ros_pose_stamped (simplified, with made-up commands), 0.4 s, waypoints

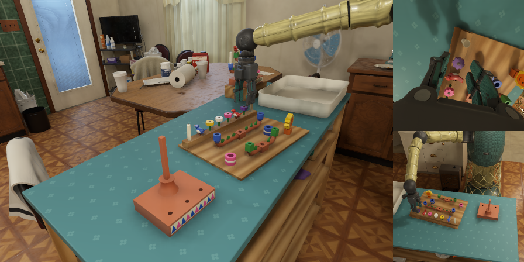R 895 -541 104, 0 0 -100, -97 23 0, 47. Camera 503 370 436, 52 -73 -44, -83 -56 -5
pose: {position: {x: 0.8952, y: -0.5408, z: 0.1035}, orientation: {x: -0.619, y: 0.785, z: -0.001, w: 0.002}}
gripper: {position: 0.0473}

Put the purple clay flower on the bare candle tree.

pose: {position: {x: 0.8946, y: -0.5390, z: 0.0684}, orientation: {x: -0.622, y: 0.783, z: 0.000, w: 0.002}}
